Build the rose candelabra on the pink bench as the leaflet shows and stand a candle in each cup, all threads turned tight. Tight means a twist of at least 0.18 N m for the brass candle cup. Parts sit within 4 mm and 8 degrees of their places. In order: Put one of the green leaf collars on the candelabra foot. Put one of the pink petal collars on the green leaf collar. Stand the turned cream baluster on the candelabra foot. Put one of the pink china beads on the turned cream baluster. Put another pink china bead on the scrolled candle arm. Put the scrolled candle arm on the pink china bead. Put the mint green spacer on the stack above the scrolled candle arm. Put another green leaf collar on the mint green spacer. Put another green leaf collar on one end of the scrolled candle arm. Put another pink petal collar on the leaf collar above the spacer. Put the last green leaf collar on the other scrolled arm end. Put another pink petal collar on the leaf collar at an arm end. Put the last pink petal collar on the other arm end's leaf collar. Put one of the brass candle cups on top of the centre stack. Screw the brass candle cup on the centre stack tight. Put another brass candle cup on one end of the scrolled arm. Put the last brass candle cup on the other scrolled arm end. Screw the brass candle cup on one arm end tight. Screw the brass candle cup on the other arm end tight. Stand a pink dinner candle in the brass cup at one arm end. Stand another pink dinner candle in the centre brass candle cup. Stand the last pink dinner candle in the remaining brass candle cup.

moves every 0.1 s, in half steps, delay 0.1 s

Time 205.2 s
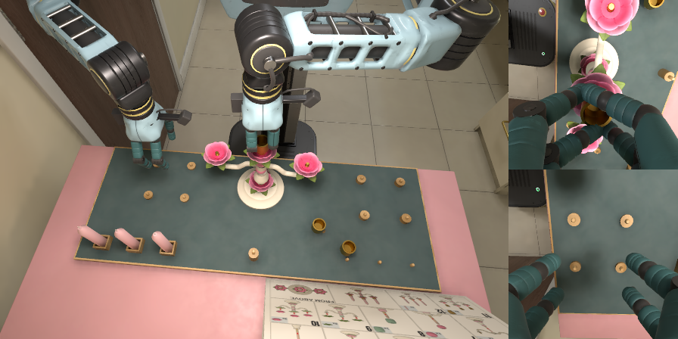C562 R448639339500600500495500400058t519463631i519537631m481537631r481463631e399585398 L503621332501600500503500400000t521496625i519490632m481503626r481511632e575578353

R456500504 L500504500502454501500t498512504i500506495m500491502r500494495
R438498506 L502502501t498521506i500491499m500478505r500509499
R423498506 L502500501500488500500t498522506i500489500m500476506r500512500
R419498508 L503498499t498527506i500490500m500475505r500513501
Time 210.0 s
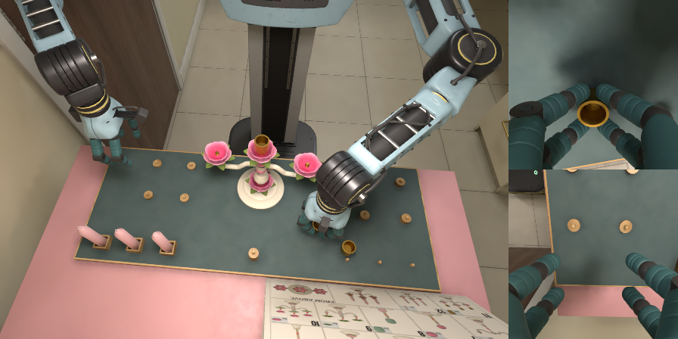C562 R428639340500600500495500400058t519463631i519537631m481537631r481463631e394584409 L535664305500600500594500466001t519508630i519491630m481491630r481510630e591597356

L502486501
L502476501
L502468504m500505498
L502464504t500498499i500503499m500504499r500497499
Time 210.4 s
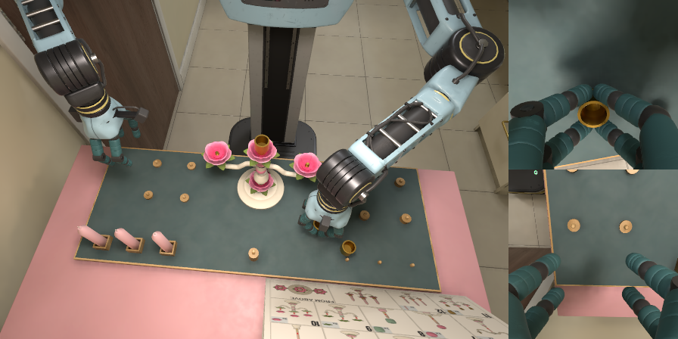C562 R428639340500600500495500400058t519463631i519537631m481537631r481463631e394584409 L535660305500600499594500466000t519507631i519492630m481492630r481509630e592596356

L502464504m500503499r500498499
L502474501502500501500i500502499
Lr500499499
Li500502500m500502499
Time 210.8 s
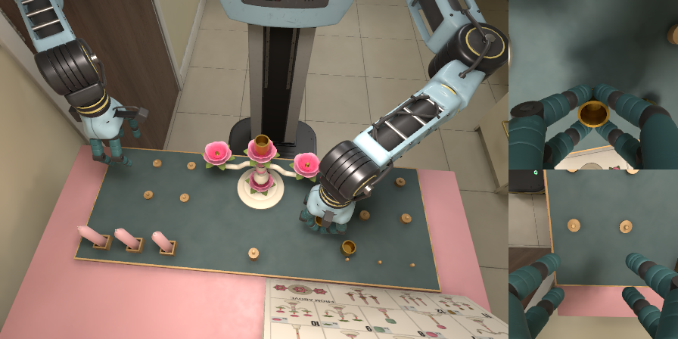C562 R428639340500600500495500400058t519463631i519537631m481537631r481463631e394584409 L535656305500600500594500466000t519508630i519491630m481492630r481510630e592594356

Lt500499500r500499500
hold
Lt499498499i500503499r500498500
L491492503500496500500t499498499i500502499r500499499
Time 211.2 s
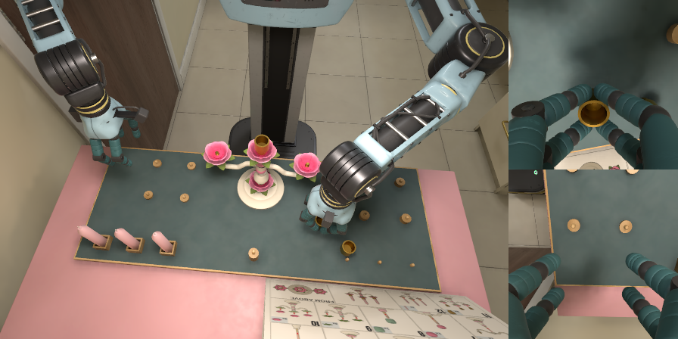C562 R428639340500600500495500400058t519463631i519537631m481537631r481463631e394584409 L535656305500600500594500466000t519508631i519491630m481492630r481510630e592594356

L472478505500488500500i500501500m500501500e476486493
L444458508500478500500t500499500i500500499r500501500e455480488
L417440508500468500500e436470488
L398428511500462500500m500501499r500499500
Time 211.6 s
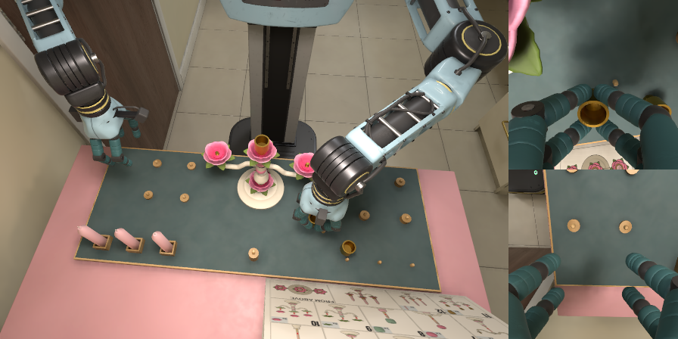C562 R428639340500600500495500400058t519463631i519537631m481537631r481463631e394584409 L528651305500600501597500476001t519508631i519491630m481491631r481511630e586591355

L388420511498458499500i500501500r500499500
L383416512499456502500
L382416514499456502500
L383420522499456502500
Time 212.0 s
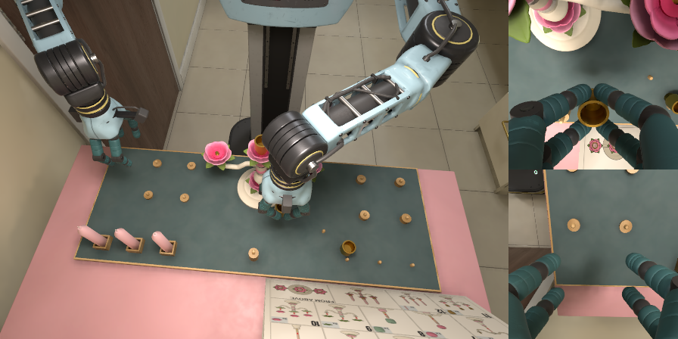C562 R428639340500600500495500400058t519463631i519537631m481537631r481463631e394584409 L506636307500600501600500504001t519508631i519491630m481491630r481510630e569585354

L385424533498456499500r500501500
L394438556497458501500t500500499i500501500
L410452579499462502500i500499500m500500501e443474517
L433470587499470502500i500499500
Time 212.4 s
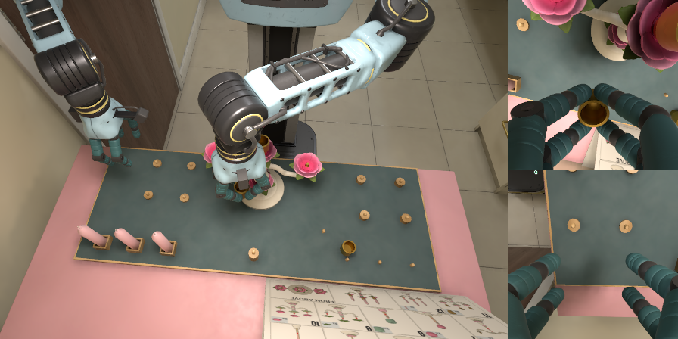C562 R428639340500600500495500400058t519463631i519537631m481537631r481463631e394584409 L490627314500600500597500525002t519508631i519491630m481491630r481511630e553580357

L456484579499480502500t499497499i500503499m500503499r500497499
L475494558500488500500t499495499i500507498m500507497r500494498
Lt500495498i500508497m500508496r500493497
L497500515502498501500r500494498
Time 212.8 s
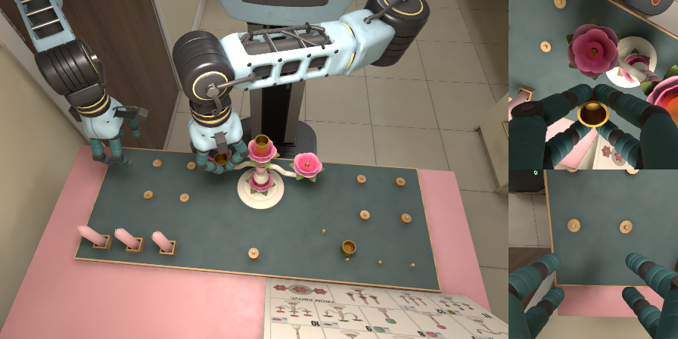C562 R428639340500600500495500400058t519463631i519537631m481537631r481463631e394583409 L483625325500600499594500535000t519507630i519492630m481492630r481509630e552579358

Lt500497499i500504498m500505498r500496499
Lt499498500i500503499m500503499r500498500
Li500502499
Lt499499499m500502499r500499499
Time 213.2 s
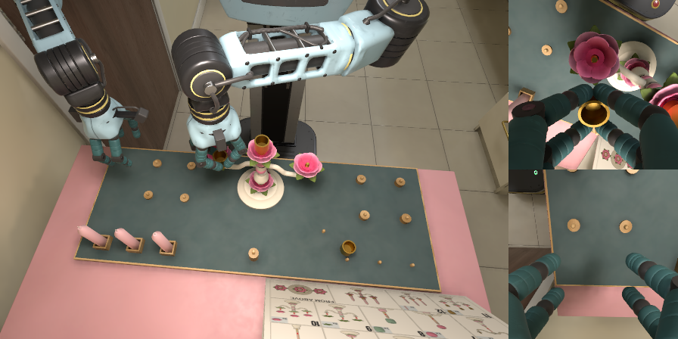C562 R428639340500600500495500400058t519463631i519537631m481537631r481463631e394583409 L483625325500600500594500535000t519507631i519492630m481492630r481510630e553579357

Li500501500m500501500r500499500
L498500513t500500499i500499500m500500499r500501500
L491502535m500500499
L487502551t500498500i500502499m500502499r500499500
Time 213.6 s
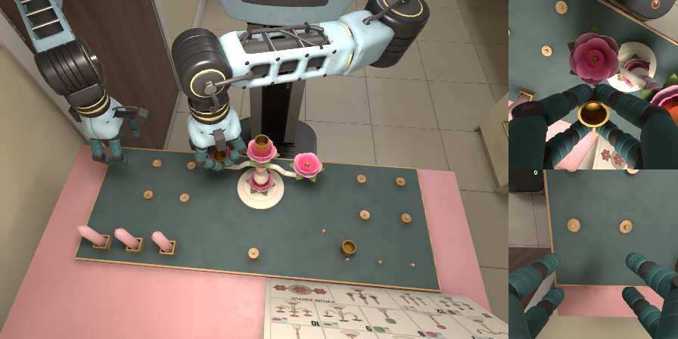C562 R428639340500600500495500400058t519463631i519537631m481537631r481463631e394583409 L482625327500600500594500535001t519508630i519491630m481491630r481510630e553579357

L483502556t500497499i500505498m500505498r500496498
L488504545t500495498i500507497m500508497r500493497
L494508527m500506498r500494498
L499512512t499497499i500504499r500496499
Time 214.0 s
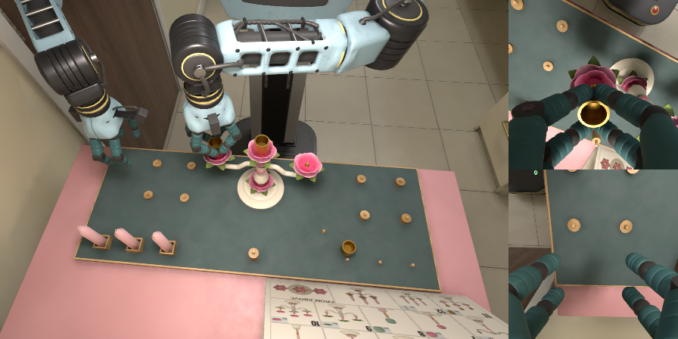C562 R428639340500600500495500400058t519463631i519537631m481537631r481463631e394583409 L480626335500600500594500535000t519507630i519492630m481492630r481509630e553581357

L502514504m500504499r500497499
L503512502i500503499m500503499
Lt500498499r500498499
Lt500499499i500501499m500502499r500499499
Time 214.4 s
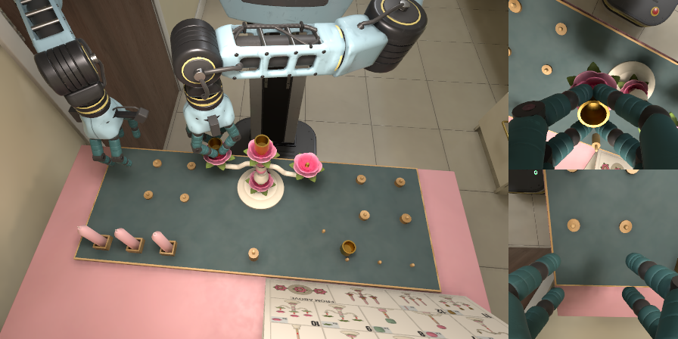C562 R428639340500600500495500400058t519463631i519537631m481537631r481463631e394583409 L480628335500600500594500534000t519507630i519492630m481492630r481509630e553582357

Lt500499500m500501500r500501500
Lt499500500i500501500
Lt499498500i500502499m500503499r500499500
Li500503499
Lt500502500i500499499m500499499r500501500
Lt500509500i500493500m500493500r500507501
Lt500513501i500488501m500488501r500511501
Lt500513501i500488501m500488501r500510501
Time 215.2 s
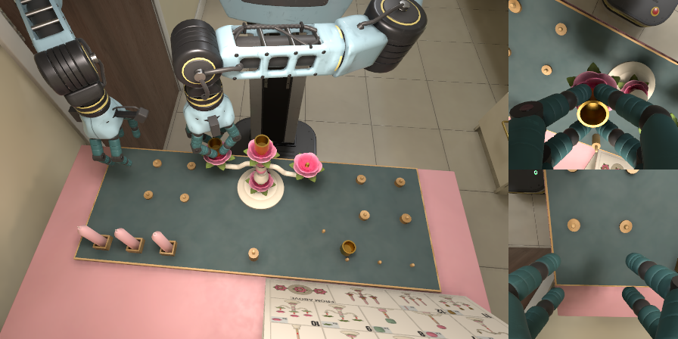C562 R428639340500600500495500400058t519463631i519537631m481537631r481463631e394583409 L480628335500600500594500534008t519512631i519488630m481489630r481513630e553582357

Lt500507500
Li500497500m500496500
Lm500499500
hold
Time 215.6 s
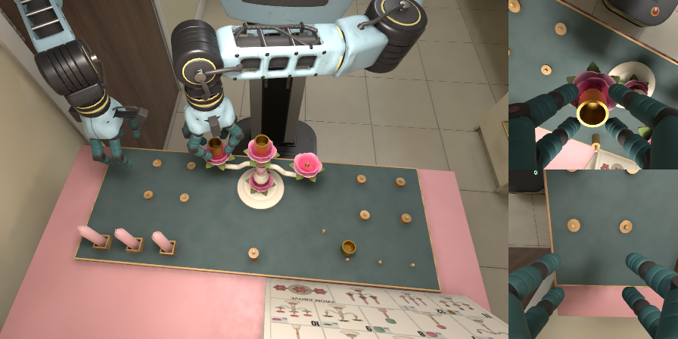C562 R428639340500600500495500400058t519463631i519537631m481537631r481463631e394583409 L480628335500600500594500534026t519521631i519479631m481479631r481521631e553582357

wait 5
L503496502
L503478502
L505460496500498500500m500501500r500499500
L512446479500494500500t500497499i500505498m500506498r500494498
L524440458500490500500t500498500i500502500m500502500r500498500
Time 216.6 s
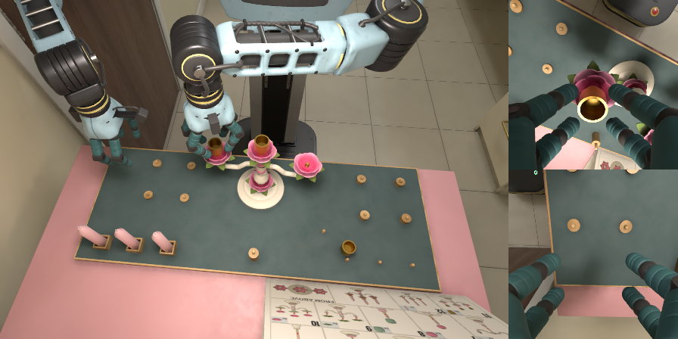C562 R428639340500600500495500400058t519463631i519537631m481537631r481463631e394583409 L480625334500600500594500535026t519521631i519479631m481479631r481521631e553580357

L537438431500484500500t500497500i500504499m500505499r500495499
L553442412500478500500t500495499i500508498m500508498r500492498
L570462405500470500500t500499500i500501500m500502500r500498500
L585488411498462499500t500501501i500498501m500497501r500503501e533486494
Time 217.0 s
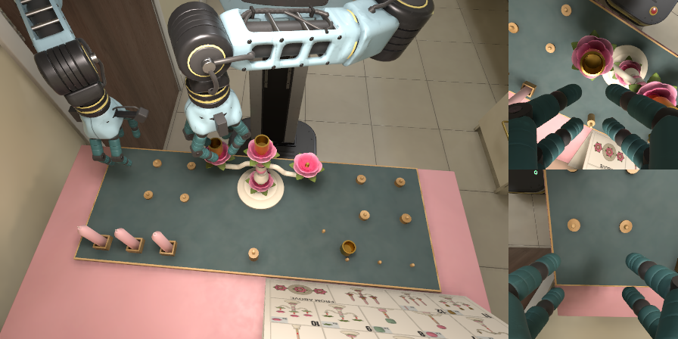C562 R428639340500600500495500400058t519463631i519537631m481537631r481463631e394583409 L486615322500600501590500544016t519517630i519485629m481485630r481514630e553574357

L598524427498458499500t500503501
L606552444498456499500
L609570458498456499500
L608578462500456500500
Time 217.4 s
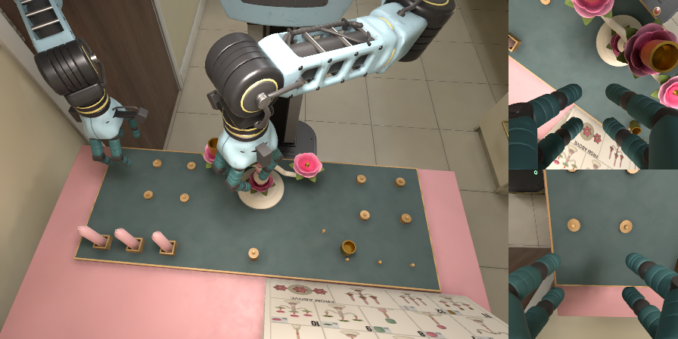C562 R428639340500600500495500400058t519463631i519537631m481537631r481463631e394584409 L502619310500600500577500564021t519519631i519482631m481482631r481518631e565577354

L609578465500456500500r500501500
L606578466500456500500e578540500
L607578467500456500500e574534502
L606578466500456500500
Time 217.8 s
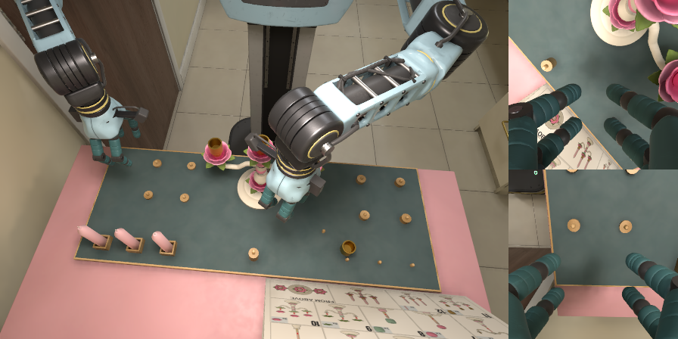C562 R428639340500600500495500400058t519463631i519537631m481537631r481463631e394583409 L519632303500600500558500581022t519519631i519481631m481481631r481519631e579584353

L607580464500456500500
L605576463500456500500
L603576466498458499500
L596570469498462499500
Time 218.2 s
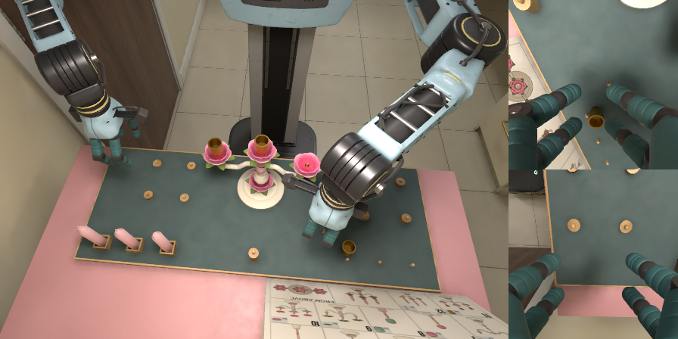C562 R428639340500600500495500400058t519463631i519537631m481537631r481463631e394584409 L536645297499600501536500593022t519519631i519481631m481481631r481519631e588590355

L580556475498468499500
L558540482500476500500
L534524492
hold
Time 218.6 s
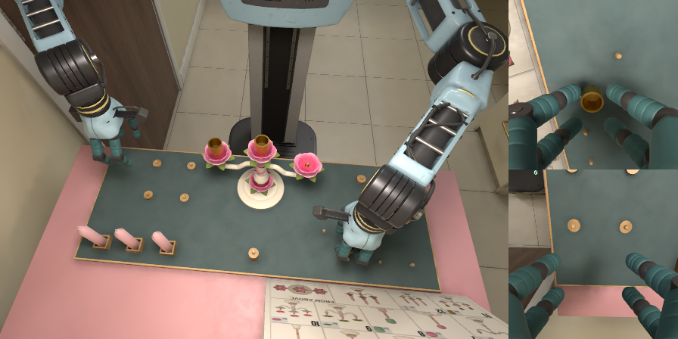C562 R428639340500600500495500400058t519463631i519537631m481537631r481463631e394584409 L549655292500600501518500598022t519519631i519481631m481481631r481519631e592594356

L506502502
hold
hold
R524488500500492500500t500512500i500488500m500488500r500512500 L502518501
R548476497500484500500 L502538501
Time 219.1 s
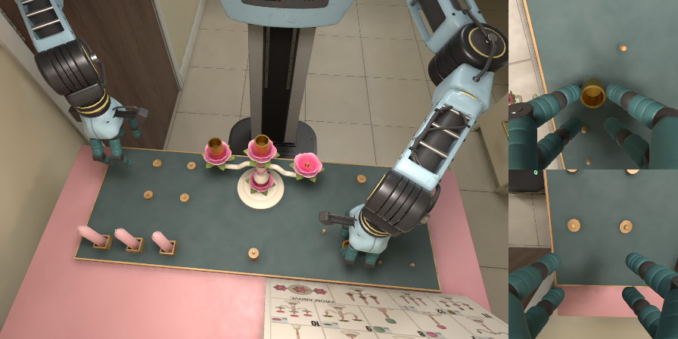C562 R428639340500600500495500400058t519463631i519537631m481537631r481463631e394584409 L550656292500600500517500599022t519519631i519481631m481481631r481519631e592594356

R582460493500474500500t500512500i500488500m500488500r500512500 L501546503
R606448490500468500500t500507500i500491500m500492500r500508500 L501540503t500495500i500504500m500505500r500495500
R623440490500462500500t500504499i500494498m500494498r500506498 L501524503
R629438489500460500500t500504500i500495500m500495500r500505500e550480413 Lt500495500i500504500m500505500r500495500
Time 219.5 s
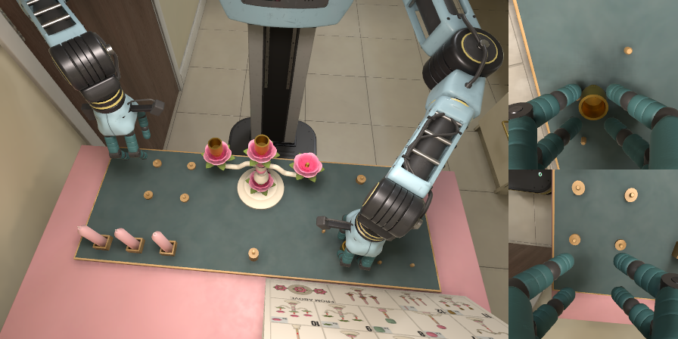C562 R441633339500600500510500400031t519477631i519524631m481524631r481476631e398583400 L550663292500600501517500599019t519517631i519483631m481483631r481517631e591597356

R632436488500458500500t500502499i500497499m500497499r500503499e561476411 Lt500495500i500504500m500505500r500495500
R632440488500458500500t500504499i500493499m500493499r500507499e566474414 Lt500495500i500504500m500505500r500495500
R628452490500460500500t500501500i500499500m500499500r500501500 Li500504500
R620466490500462500500t500503500i500495499m500495499r500505499 Lt500499499i500502499m500502499r500498499
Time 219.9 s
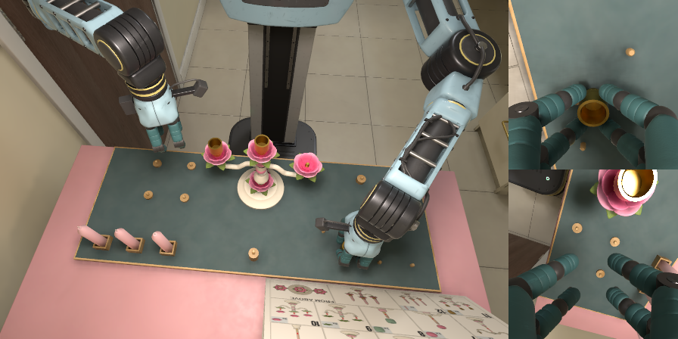C562 R463623336500600500533500406022t519481630i519519630m481519630r481481630e409579385 L550664292500600500517500598008t519511631i519487631m481489631r481512631e591597357

R598484492501468498500t500499500i500499500m500499500r500500501 Lt500496498i500506498m500507497r500494497
R571496495499476497500t500503500i500494499m500494499r500506499 Lt500495498i500508497m500509497r500492497
R540502498t500499501i500502501m500502501r500498501 L501498503t500495498m500508497
R518502502498494499500 Lr500494498
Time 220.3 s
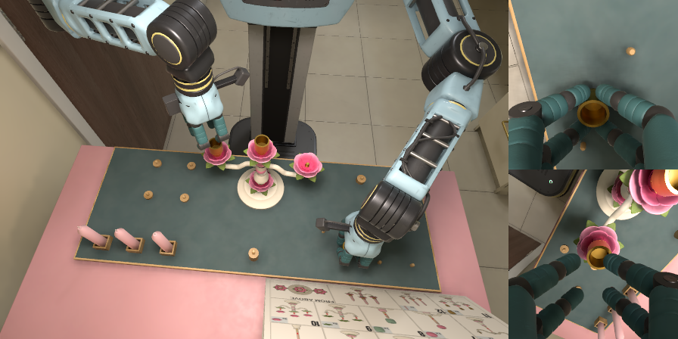C562 R480620335500600500550500413017t519482630i519515630m481515630r481484630e417578377 L550664292500600500517500598002t519509630i519491630m481493630r481508630e591597357

L501492503t499496498i500506497m500506497r500494497
L501486503
L501476503
L501468503t500496499m500507497r500494498
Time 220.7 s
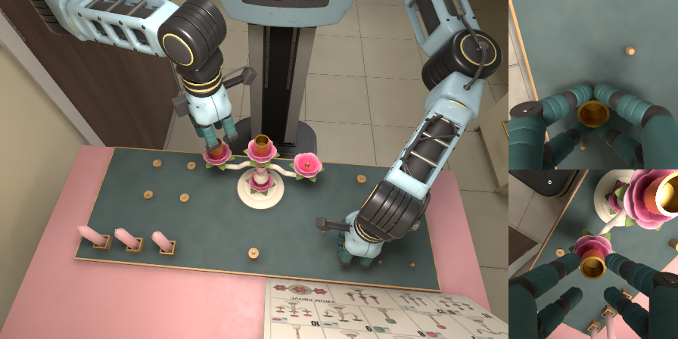C562 R480620335500600500551500414022t519481631i519519631m481519631r481481631e418578377 L550662292500600500517500599000t519508630i519492629m481493630r481508629e591597357

L501462503i500506498r500493498
L501464503t500495498i500508497m500509496r500492497
L501474503t500494498r500491496
Lt499495498m500508496r500492496
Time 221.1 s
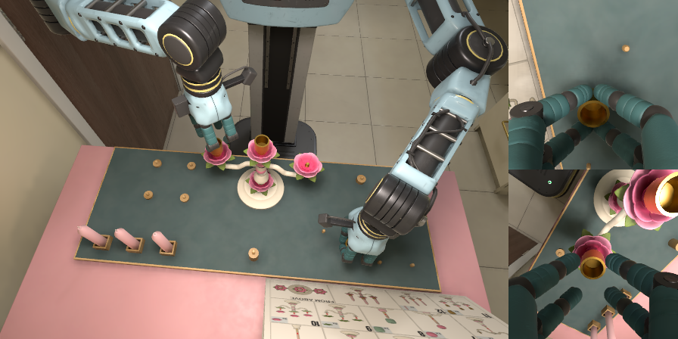C562 R480620335500600500551500414022t519481631i519519631m481519631r481481631e418578377 L550657292500600500517500598000t519508630i519492629m481493630r481507630e592595356

Lt499496499i500506498m500507497r500493497
Lt499497499i500505498m500506498r500494498
Lt500498499i500504498m500505498r500495498
Lm500504498r500496498
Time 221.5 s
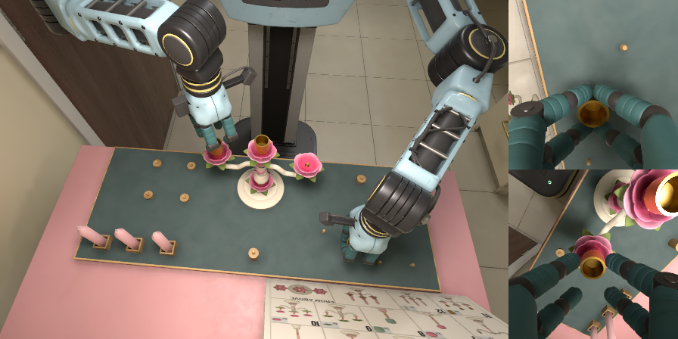C562 R480620335500600500551500414022t519481631i519519631m481519631r481481631e418578377 L550656292500600500517500598000t519508630i519491630m481493630r481507630e592594356

R499508502 L497490512498496499500t500499499i500502499m500503498r500498498e504490498
R499528502 L491474528498488499500r500498499
R499542502 L483454549500478500500i500503499r500497499
R501542503 L476434571500470500500t499496498i500506497m500507497r500493497
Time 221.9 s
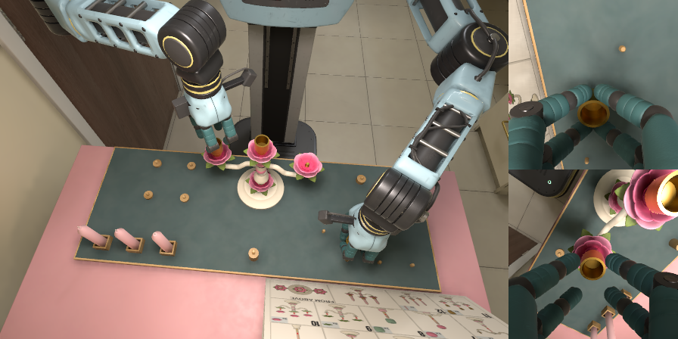C562 R480623334500600500551500414022t519481631i519519631m481519631r481481631e417580377 L550654294500600500514500599001t519508630i519491630m481492630r481508630e596593357

R499530504t500505500i500495500m500495500r500505500 L470420586502462501500t499495498i500508497m500509496r500491496
R499516504 L468412597502458501500t499494498i500508496
Rt500505500 L467408601502456501500i500509496m500509496r500491496
Rt500505500i500495500m500495500r500505500 L466406603503456499500
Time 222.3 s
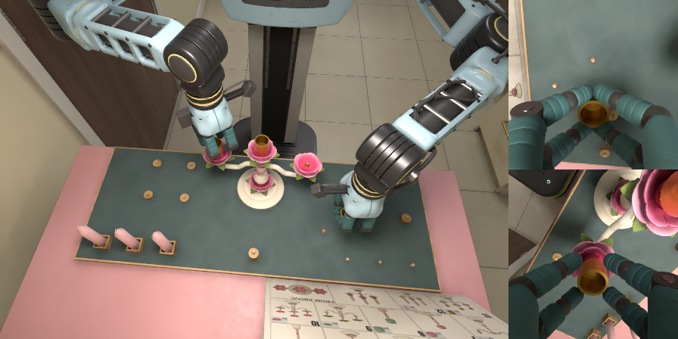C562 R480628335500600500551500414014t519485631i519515631m481515631r481485631e417582377 L545641308500600499493501600000t519507630i519492629m481493629r481507630e603589359

Rt500505500i500495500m500495500r500505500 L466412600503458499500i500507497r500492496e512470503
L467424598503464499500t500496498m500507497r500493497e511470502
Rt500504498i500495498m500495498r500505498 L469444588503474499500i500506498r500494498e504480501
Rt500506497i500491496m500490496r500509496 L476470574503484499500t500497499i500505498m500506498e498494499
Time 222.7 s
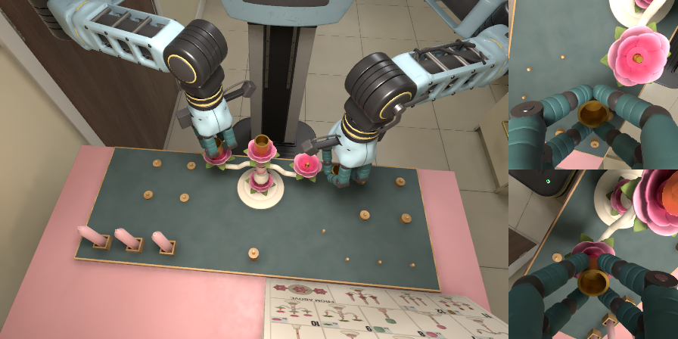C562 R480628335500600500551500414004t519490631i519511631m481511631r481489631e417582377 L539627326500600499469501595000t519507630i519492629m481493630r481507630e606585360

Rt500504498i500494497m500493497r500506497 L483486549r500495498e498498499
Ri500493498r500506498 Li500505498
Rt499503499i500493497m500494497r500506497 L497498512t499497499i500504498m500505498
Lt499498499i500504499m500504498r500496498
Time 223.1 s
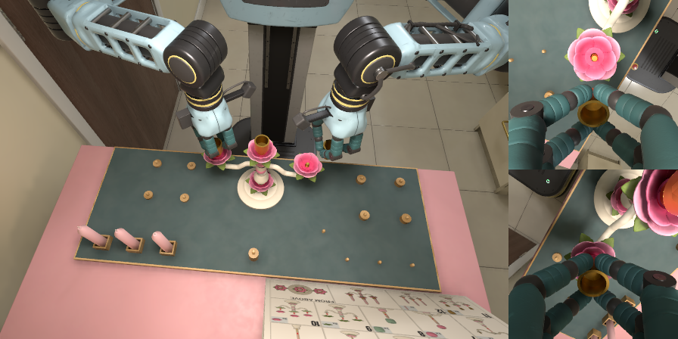C562 R480628335500600500551500414000t519493630i519509630m481508630r481491630e417582377 L537625332500600500465500594000t519508630i519492630m481493630r481507630e606584360

Rm500494498r500506498 Li500503499
R501498503m500495498 Lt500499499m500503498r500497498
Ri500494498 Li500503499r500497499
hold
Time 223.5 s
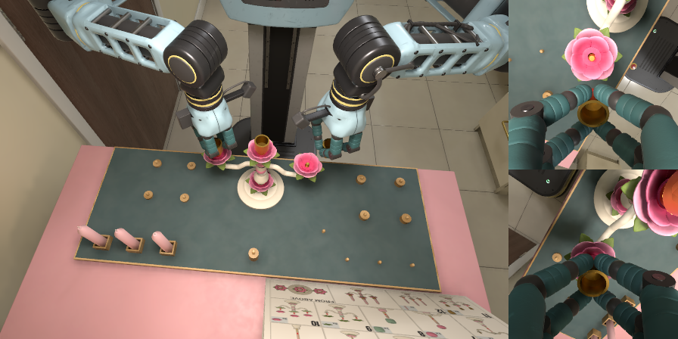C562 R480628335500600500551500414000t519493630i519509630m481508630r481491630e417582377 L536625332500600500465500594001t519508630i519491630m481493630r481508630e606584360

Rt500502499i500495498r500505498 Lt499496499i500505498m500506498r500494498
Rm500496498 Li500507497m500508497r500492497
Lt499495498r500492496
Rr500504498 Lm500507497r500493497
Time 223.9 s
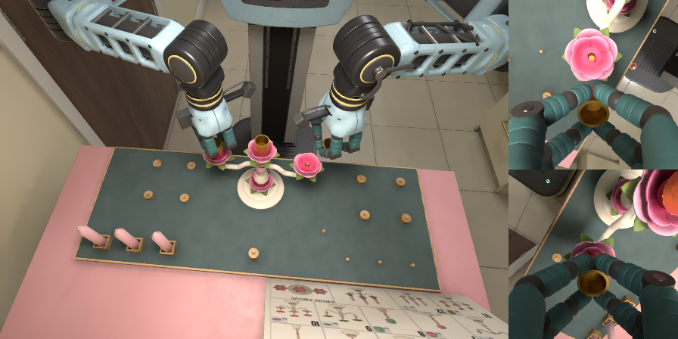C562 R480628335500600500551500414000t519493629i519509630m481508630r481491630e417582377 L536625332500600500465500594000t519508630i519492630m481493630r481507630e606584360

Rt500501500 Lt500497499i500505498m500506498r500495498
Lt500498499i500504498m500505498r500496498
Rr500505498 Lm500504498
Lt499498499i500503498r500497498
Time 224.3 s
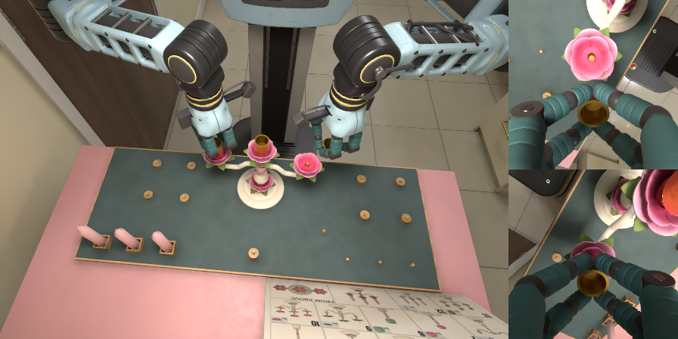C562 R480628334500600500550500414000t519492630i519509630m481508630r481491630e417582377 L536625332500600500465500594000t519508630i519492630m481493630r481508630e606584360

Li500503499m500503499r500497499
L494498501m500504498r500496498
L477500494i500505498m500505498r500495498
Ri500496499m500497499r500504499 L457502485t500497499r500494498
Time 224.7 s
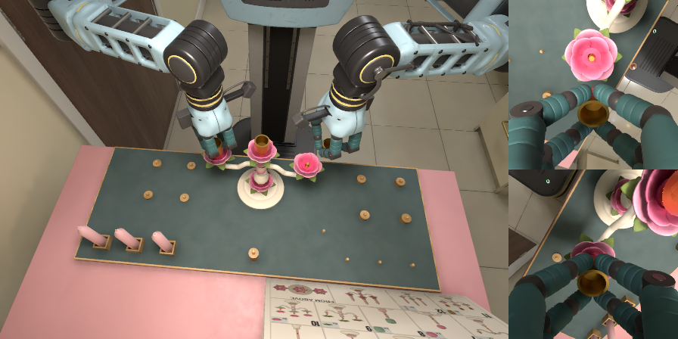C562 R480628334500600500550500414000t519492630i519509630m481508630r481491630e417582377 L535625331500600500465500594000t519508630i519491630m481493630r481508630e605584359

L449504479
L450504481r500495498
Ri500496498 L467508487
Ri500497498m500498499r500503499 L483510496
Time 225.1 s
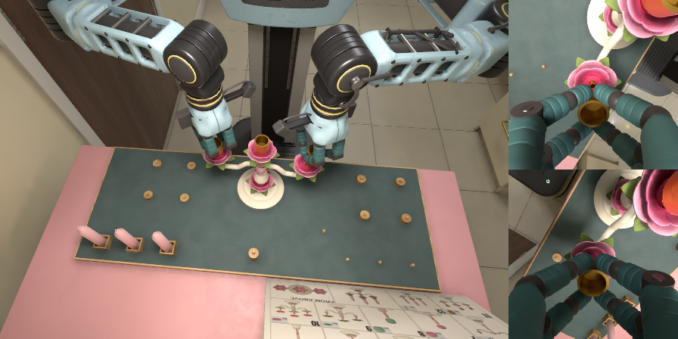C562 R480628335500600500551500414000t519492630i519509631m481508630r481491630e417582377 L527626328501600501465500594000t519507630i519491630m481493630r481507630e597584356

Rt499501500 L494514501t499498499i500503498m500504498r500496498
Ri500497499 L499512502i500503499
L501510503
hold
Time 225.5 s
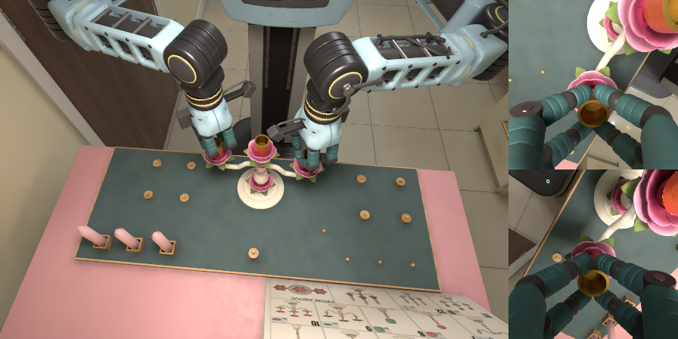C562 R480628335500600500551500414001t519492630i519509630m481508630r481491630e417582377 L527628328500600500465500594000t519507630i519491630m481492630r481507630e597585356

L501500503499500502500i500505498m500505498
Lm500506498r500495498
Lt500497499
hold
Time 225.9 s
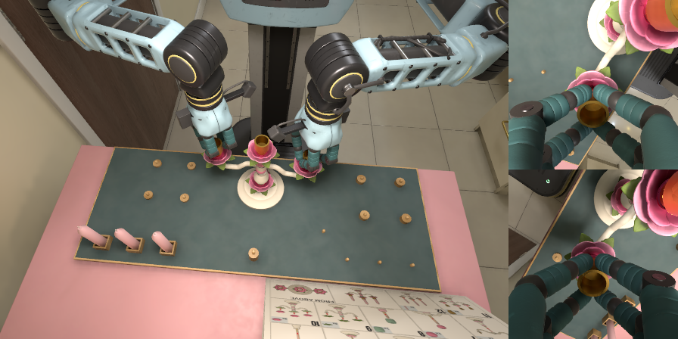C562 R480628335500600500550500414001t519492630i519509631m481508630r481491630e417582377 L527628328500600500465500594000t519507630i519491630m481493630r481507630e597585356

R501498503500526500500 L499500502500526500500i500505498
R501498503500570500500 L499500502500570500500
R501498503500610500500 L501498503500610500500
R502498501500634500500 L501498503500634500500e498492499
